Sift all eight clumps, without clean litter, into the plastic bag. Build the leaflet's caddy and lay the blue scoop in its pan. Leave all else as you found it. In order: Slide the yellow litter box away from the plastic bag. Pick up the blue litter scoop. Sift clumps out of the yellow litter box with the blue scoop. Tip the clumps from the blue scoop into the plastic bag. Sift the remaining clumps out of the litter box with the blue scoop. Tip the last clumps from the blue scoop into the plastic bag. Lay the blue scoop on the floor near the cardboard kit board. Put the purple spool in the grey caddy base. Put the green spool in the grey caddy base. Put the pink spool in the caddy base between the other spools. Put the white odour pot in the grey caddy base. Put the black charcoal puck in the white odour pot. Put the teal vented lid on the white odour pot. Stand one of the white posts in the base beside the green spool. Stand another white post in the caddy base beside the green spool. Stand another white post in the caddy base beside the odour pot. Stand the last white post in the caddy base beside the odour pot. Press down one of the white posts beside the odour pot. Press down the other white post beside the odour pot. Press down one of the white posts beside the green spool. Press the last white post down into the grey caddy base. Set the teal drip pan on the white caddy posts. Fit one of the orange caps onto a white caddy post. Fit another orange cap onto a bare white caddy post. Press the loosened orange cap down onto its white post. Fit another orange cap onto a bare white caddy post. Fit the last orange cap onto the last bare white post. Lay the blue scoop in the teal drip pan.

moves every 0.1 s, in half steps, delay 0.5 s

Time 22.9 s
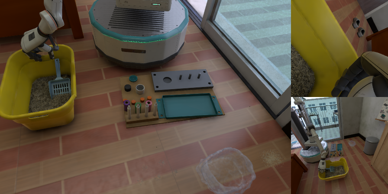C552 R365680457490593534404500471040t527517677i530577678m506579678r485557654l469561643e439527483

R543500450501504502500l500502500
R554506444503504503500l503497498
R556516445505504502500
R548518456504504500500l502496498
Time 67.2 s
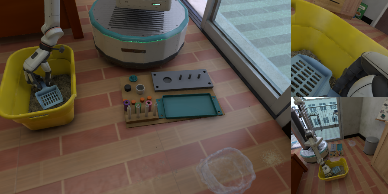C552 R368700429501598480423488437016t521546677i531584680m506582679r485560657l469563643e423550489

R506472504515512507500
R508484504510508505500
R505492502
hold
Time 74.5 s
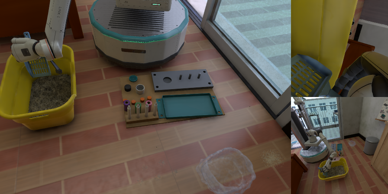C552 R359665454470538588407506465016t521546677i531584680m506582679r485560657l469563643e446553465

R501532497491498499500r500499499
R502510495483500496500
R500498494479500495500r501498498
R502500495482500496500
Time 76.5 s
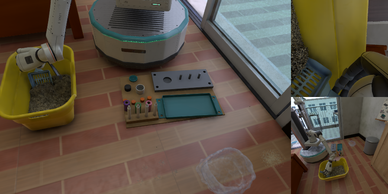C552 R359685448474568569407501463016t520544677i531582679m506581678r485560656l469563643e443553467

R502514489482500496500
R501514487481500494500
R501516487481500494500
R502516489482500496500
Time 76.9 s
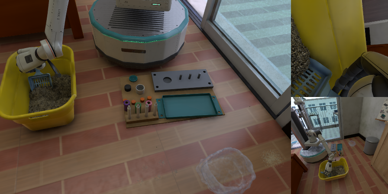C552 R360688444477577559407500463016t520544677i531583679m506581678r485560657l469563643e442551469

R502516489482500496500
R501516487482500496500
R501516485482500496500
R501516485482500496500
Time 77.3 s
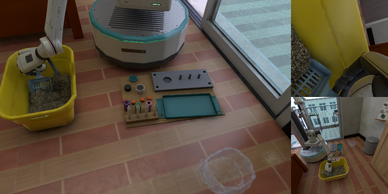C552 R360691442479584549407499463016t520544677i531582679m506581678r485560657l469563643e441549470

R501518487482502496500
R504518488482502498500
R503516490482502498500
R502514495484502497500
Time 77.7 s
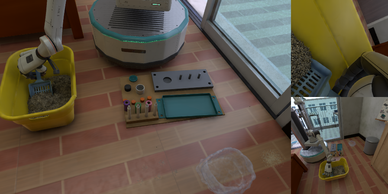C552 R360696438482591538407497463016t520544677i531582679m506581678r485560657l469563643e439549472

R504514499484502497500
R504514500484502497500
R504514499484504497500
R504516499484504497500
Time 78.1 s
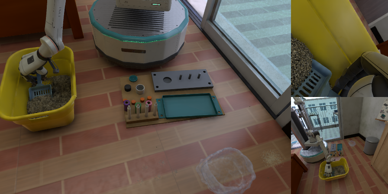C552 R361701435485596524406494465016t520545677i531582679m506582678r485560657l469563643e436550473

R504516499484502497500
R504516499484502497500
R504512499484504497500
R504510499484504497500
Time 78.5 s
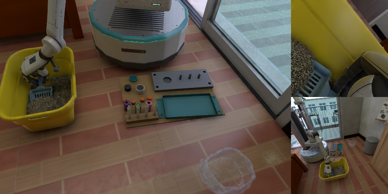C552 R362704434488598514406493467016t520545677i531582679m506582678r485560657l469563643e435551475

R502504499482502498500
R500500500482500498500
R500498500482500498500r500500502
R502498499482502496500r500501503
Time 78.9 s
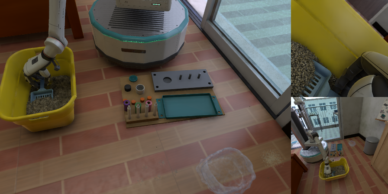C552 R363708433491600502405492470016t520545677i531583679m506582678r485560657l469563643e432554477

R499496498482502496500r500502504
R501494497480500497500r499504505
R507488502480498497500r499506506
R517478504482498496500
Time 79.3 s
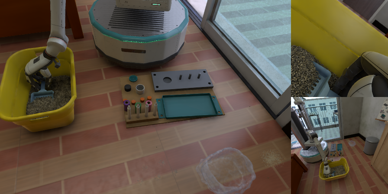C552 R363710433493599490405490472016t520544677i531582679m506581678r485558655l469563643e430555479

R524466506486496497500
R529460508490494497500
R527460509493494498500
R520468507495496498500
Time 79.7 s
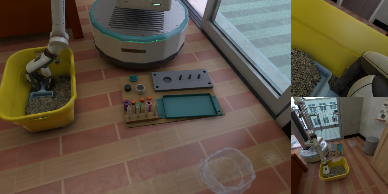C552 R364709432495598480404489473016t520544677i531583679m506581678r485557656l469563643e428555481

R511480507
R503492503
hold
hold
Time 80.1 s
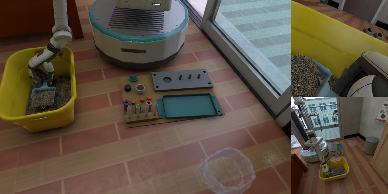C552 R370702433497596471405488471016t520544677i531583679m506581678r485558658l469563643e427547485

R500496500497500499500
hold
hold
hold
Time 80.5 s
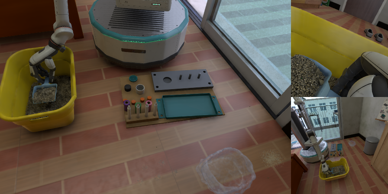C552 R371700434498596470405489470016t520544677i531583679m506581678r485558658l469563643e428545485

hold
hold
R510506503491498499500
R515512505484498497500
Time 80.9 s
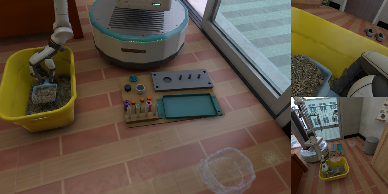C552 R371700434498595470405489470016t520544677i531583679m506581678r485558658l469563643e427545486

R491510499488500496500
R467502493
R500496500497500499500
R545498511497500499500
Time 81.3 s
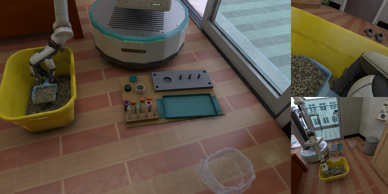C552 R372700434499595468405488470016t520544677i531583679m506581678r485558658l469563643e427546486

R505500502496500500500
R453500488
R491496499500500500500
R557494515503500501500
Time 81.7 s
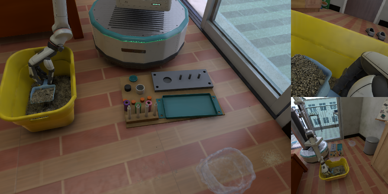C552 R371702433501593463405489470016t520545677i531583679m506581678r485559658l469563643e425548488

R510494505503500501500
R436494483504500500500
R484488497507500502500
R565486520510500503500r500500497
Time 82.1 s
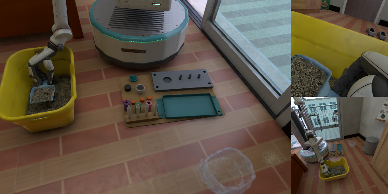C552 R370702433501593462405489470016t521545677i531583679m506581678r485559658l469563643e424549488

R519488510512500504500
R431488487512500504500
R481482501511500502500r500501499
R569476525513500501500r500501501
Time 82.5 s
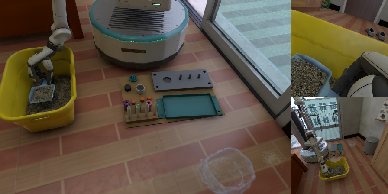C552 R369701433500594466405489470016t521545677i531583680m506581678r485560659l469563643e425547487

R517478511514500503500r500501502
R423480484512500504500
R480480497511500502500
R579480524511500502500
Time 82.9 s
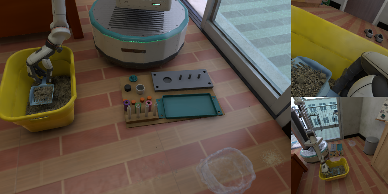C552 R369699435498597474406490469016t522545677i531584680m506581678r485559655l468564643e428544486

R522484509510500505500
R423488482507500502500
R482492496504498499500
R579492522
